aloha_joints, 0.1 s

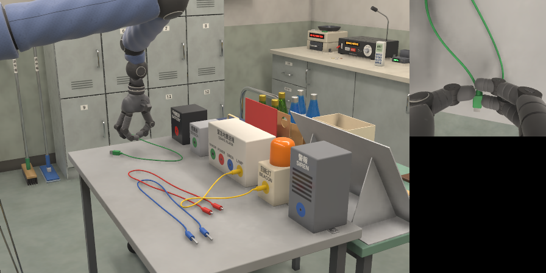R joints 102 9 -114 103 -61 9 -7, 659 141 53, -5 9 -99, -98 -20 3, 3, tips 0 -15 158, 15 4 159, -15 16 160. Torso joints 673. Camera 86 -1568 620, 43 85 -30, 89 -46 -2
[1.776, 0.148, -1.984, 1.794, -1.059, 0.158, -0.129, 0.02, 0.000, -0.015, 0.158, 0.015, 0.004, 0.159, -0.015, 0.016, 0.160, 0.673]

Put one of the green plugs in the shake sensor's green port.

[1.762, 0.198, -1.954, 1.818, -1.090, 0.100, 0.121, 0.00, 0.000, 0.007, 0.143, 0.015, -0.013, 0.147, -0.015, -0.004, 0.149, 0.673]
